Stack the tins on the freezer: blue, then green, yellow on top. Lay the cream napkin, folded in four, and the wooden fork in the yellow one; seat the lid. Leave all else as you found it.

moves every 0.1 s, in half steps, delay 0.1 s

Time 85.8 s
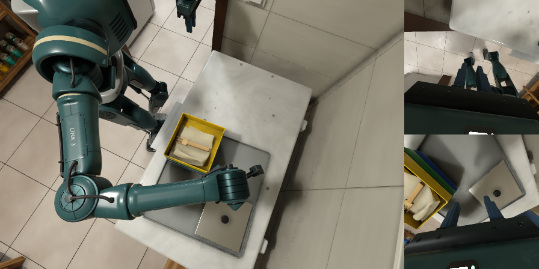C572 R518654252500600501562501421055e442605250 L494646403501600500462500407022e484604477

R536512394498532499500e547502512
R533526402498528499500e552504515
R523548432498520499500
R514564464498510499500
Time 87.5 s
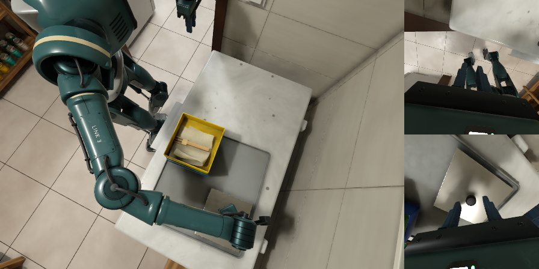C572 R525681229500600500538500408050e456611255 L494646403501600500462500407022e484604477

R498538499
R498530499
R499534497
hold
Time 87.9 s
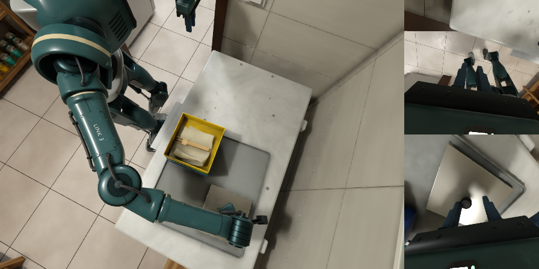C572 R525684230501600501538501408050e457613256 L493646404501600500462500407022e484604477

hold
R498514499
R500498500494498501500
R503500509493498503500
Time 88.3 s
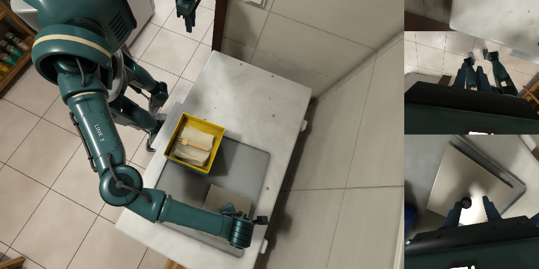C572 R525684230500600502538502408050e457613256 L493647404501600500462500407022e484605477

R505508518493498500500
R502526516
R498544503497500501500
R499558502
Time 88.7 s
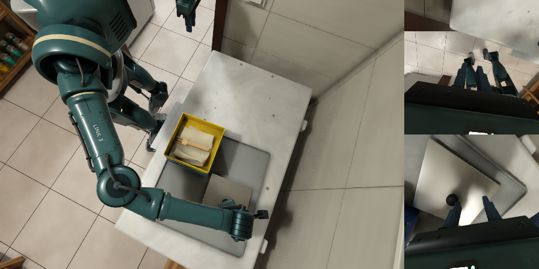C572 R526684232501600499539499408049e456613255 L493646404501600500462500407022e484604477

R497566501
R497568501
hold
R506510494500500500500
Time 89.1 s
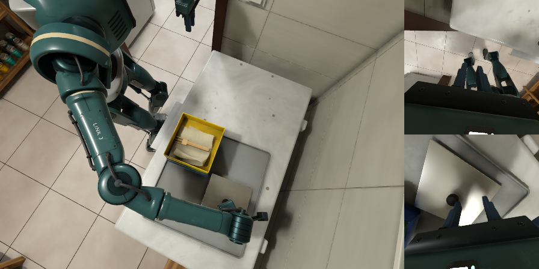C572 R526684232502600503539502408048e457613256 L493646404501600500462500407022e484604477

R506510494499500502500
hold
L499498502
hold
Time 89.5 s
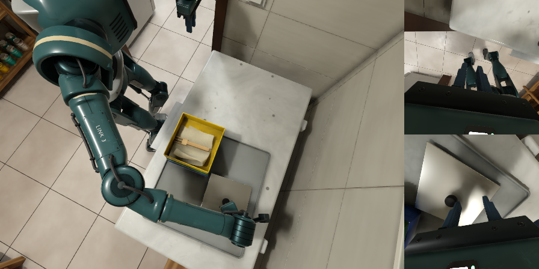C572 R526684232501600504539503408049e458614256 L493646404501600500462500407022e484605477

R499500497
R499482497
R501464503
R502454516496498499500
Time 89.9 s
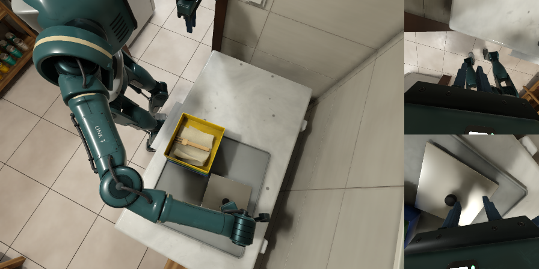C572 R526682232501600503539502408050e457613256 L494647403500600500462500407022e484604477

R502464530496498499508
R502480540494498501500
R502492540
R502496533497498501500
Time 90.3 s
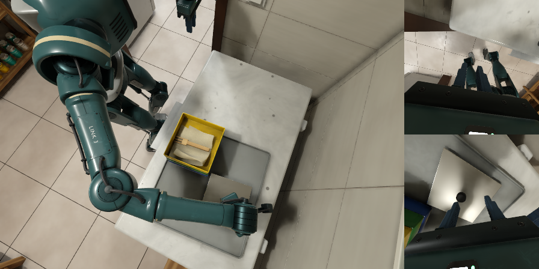C572 R527676238501600499540499408058e454610254 L494646403500600500462500407022e484604477

R500498522497498501500
hold
hold
hold
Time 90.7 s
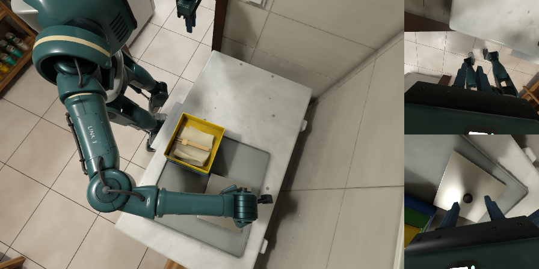C572 R527675242501600497541497409058e453610254 L494647403500600500462500407022e484604477

hold
R494514506503498502496
R488528511506496502500
R487534508504496501500
R492532504
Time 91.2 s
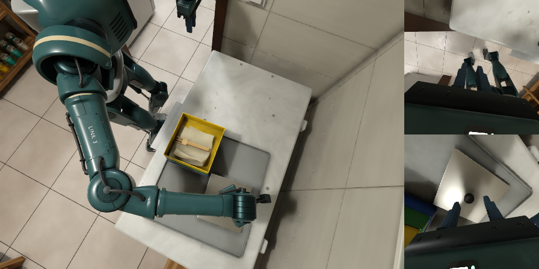C572 R526678243500600500542500409054e453610254 L494647403500600500462500407022e484604477

R498532503
R499534502
R500530500
R498524499
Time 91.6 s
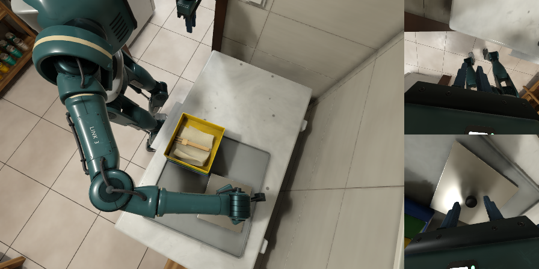C572 R525685244500600500543500410054e453612254 L494647403500600500462500407022e484604477

R500514500
hold
hold
hold
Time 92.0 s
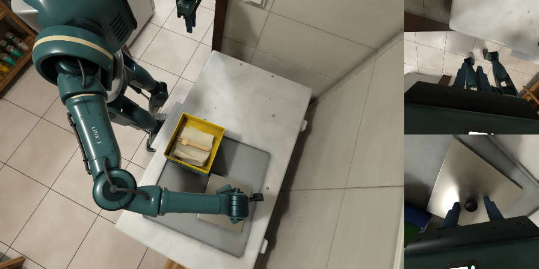C572 R525688244500600500543500410054e454613254 L494647403501600500462500407022e484604477

R500500500500500500460
R500500500500500500460
R500500500500500500460
R500500500500500500460
hold
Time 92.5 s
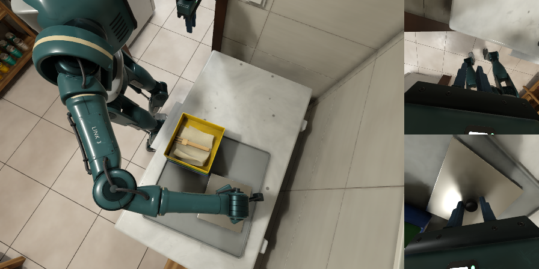C572 R525688244500600500543500410032e454613254 L494647403500600500462500407022e484604477

hold
R500488500
R500466500
R500438500
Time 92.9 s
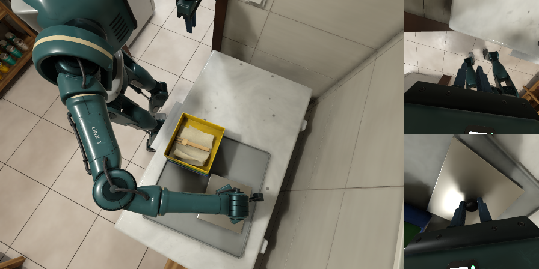C572 R525688244500600500543500410027e454613254 L494647403500600500462500407022e484604477

R500420500
R500412500
R501410498
R502410501
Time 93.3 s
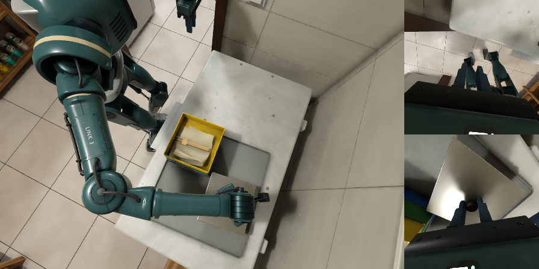C572 R525673244500600500543500410027e451609253 L494647403500600500462500407022e484604477

R501410503
R490420515
R473436537
R455458557502502501500
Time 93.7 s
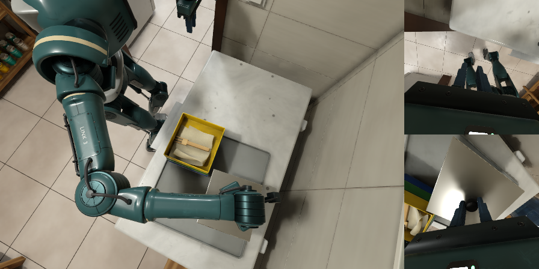C572 R524654245500600500543500410027e450606252 L494647403500600500462500407022e484604477

R447482570502504501500
R442498577502504501500
R440504580
R439504582502502501500
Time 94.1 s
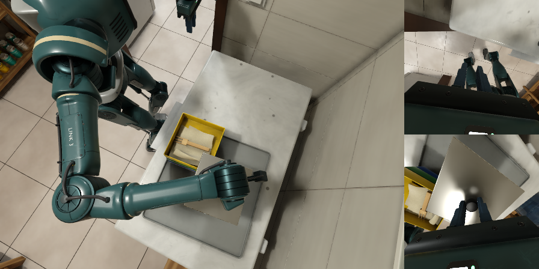C572 R514649258500600500541500409027e440604250 L494647403500600500462500407022e484604477

R439504582502504501500
R440504580
R440504580503504499500
R443504575
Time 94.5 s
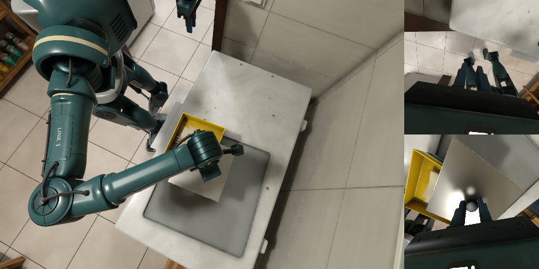C572 R501650274500600499540499408027e432602249 L494647403500600500462500407022e484604477

R449504567503502502500
R460504553
R473502537502502501500
R485500523
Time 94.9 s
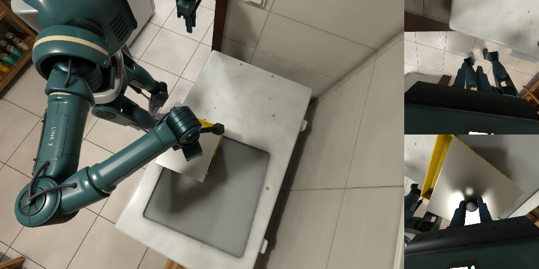C572 R491651288500600500538500408027e428601248 L494647403500600500462500407022e484604477

R492500512
hold
hold
hold
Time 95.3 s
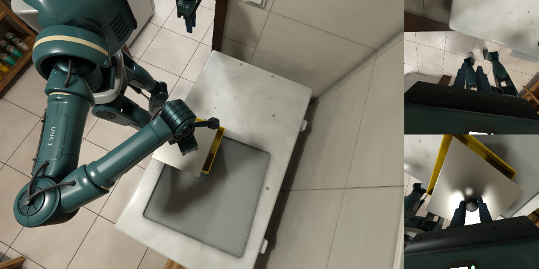C572 R489651291500600500537500407027e427601248 L494647403500600500462500407022e484604477

R514500507498500506500
R526502515495498511500
R534502518494498513500
R531502515495498511500
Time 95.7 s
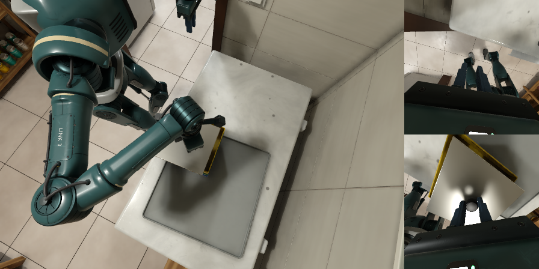C572 R492651293495600498538501408027e434602249 L494647403501600500462500407022e484604477

R518506509
R505512503499500502500
R500512500
hold
